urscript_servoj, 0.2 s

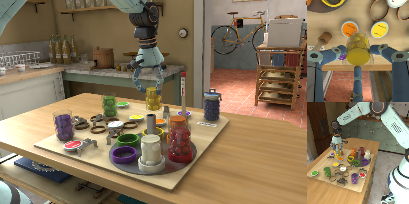R joints 5 36 83 1 49 -65, 606 -44 143, 14 0 -99, 50 87 7, 52, tips 0 -34 146, 30 17 146, -29 16 146. Torso joints 318. Base. Camera -143 -511 366, 81 51 -30, 52 -85 -4
servoj([0.0788, 0.6254, 1.4483, 0.0254, 0.8542, -1.1406])
rq_move(161)
set_thumb([0.000, -0.034, 0.146])
set_index([0.030, 0.017, 0.146])
set_middle([-0.029, 0.016, 0.146])
set_torso([0.318])
set_base([0.000, 0.000, 0.0000])

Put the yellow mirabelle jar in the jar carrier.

servoj([0.1322, 0.5314, 1.6324, 0.0398, 0.7743, -1.2046])
rq_move(188)
set_thumb([0.000, -0.021, 0.143])
set_index([0.013, 0.008, 0.141])
set_middle([-0.012, 0.007, 0.141])
